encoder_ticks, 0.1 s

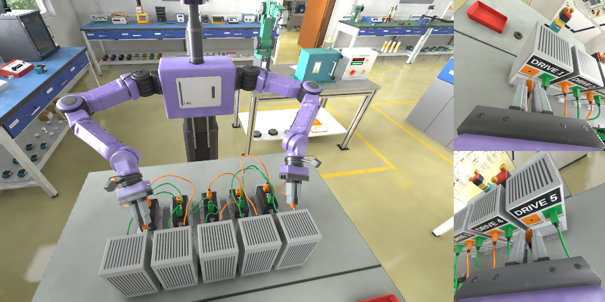R joints 81 62 86 107 -124 -46 -93, 637 -232 179, 75 21 -62, 0 -95 -32, 15. L joints 79 66 91 104 -116 -43 -105, 643 277 183, 74 -20 -64, 1 -95 32, 15. Torso joints 802. Base. Camera 1016 -43 787, -73 15 -66, 18 98 2
2973,2757,3027,3266,640,1527,995,15,2942,2804,3078,3234,733,1556,857,15,802,0,0,2048

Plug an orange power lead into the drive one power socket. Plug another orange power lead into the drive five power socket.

2948,2735,3035,3216,646,1564,962,0,2925,2778,3065,3188,725,1612,828,0,801,0,0,2048
